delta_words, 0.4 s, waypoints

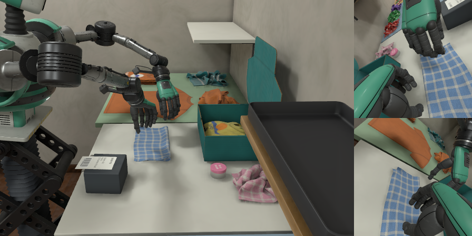R -135 515 1113, 3 100 -1, 29 0 96, 36, tips 15 21 124, 21 72 125, 4 73 125, -12 73 122, -28 74 109. L -52 516 1230, 0 100 0, -35 0 94, 36, tips 15 -21 124, 21 -72 125, 4 -73 125, -13 -73 122, -28 -75 109. Base. Camera 1418, 0 40 92, 100 0 0

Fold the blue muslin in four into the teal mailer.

R left 8 down 68 away 57 ccw 16 tipright 1 open 1t500500500i500500500m500500500r500500500l500500500 L right 7 down 69 near 57 cw 15 open 1t500500500i500500500m500500500r500500500l500500500 B500500500
